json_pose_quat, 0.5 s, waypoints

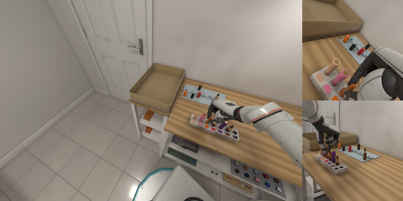R 473 199 79, 4 3 -100, 72 69 5, 1, tips 22 51 176, 23 82 178, 9 64 89, -15 61 79, -31 59 72. Base. Camera -5 213 611, 46 48 -75, 72 -70 0
{"arm": {"position": [0.473, 0.199, 0.079], "rotation": [0.012, 0.394, 0.919, 0.021], "gripper": 0.001, "thumb": [0.022, 0.051, 0.176], "index": [0.023, 0.082, 0.178], "middle": [0.009, 0.064, 0.089], "ring": [-0.015, 0.061, 0.079], "little": [-0.031, 0.059, 0.072]}, "base": [0.000, 0.000, 0.000]}

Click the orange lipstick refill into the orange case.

{"arm": {"position": [0.473, 0.199, 0.065], "gripper": 0.000, "thumb": [0.025, 0.073, 0.168], "index": [0.026, 0.060, 0.170]}}
